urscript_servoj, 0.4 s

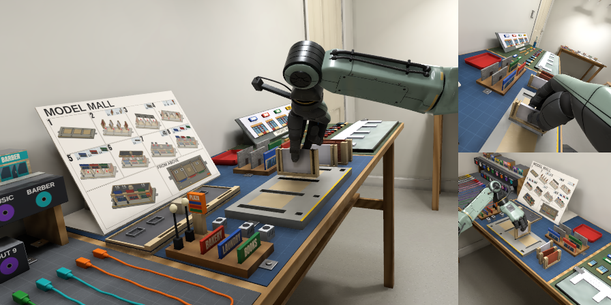R joints 1 11 96 -45 -103 102, 565 -161 85, 24 -15 -96, -34 -94 7, 0, tips 19 47 148, 30 67 150, 8 66 149, -14 51 67. Torso joints 756. Base. Camera 523 670 281, 24 -95 -21, -97 -23 -10
servoj([0.0105, 0.1974, 1.6748, -0.7817, -1.7916, 1.7786])
rq_move(254)
set_thumb([0.019, 0.047, 0.148])
set_index([0.030, 0.067, 0.150])
set_middle([0.008, 0.066, 0.149])
set_ring([-0.014, 0.051, 0.067])
set_torso([0.756])
set_base([0.000, 0.000, 0.0000])

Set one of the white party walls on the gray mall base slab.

servoj([0.0083, 0.1887, 1.6413, -0.7782, -1.7553, 1.8160])
rq_move(255)
set_thumb([0.021, 0.059, 0.145])
set_index([0.030, 0.061, 0.148])
set_middle([0.008, 0.061, 0.147])
set_ring([-0.013, 0.051, 0.067])
set_base([0.000, 0.000, -0.0004])
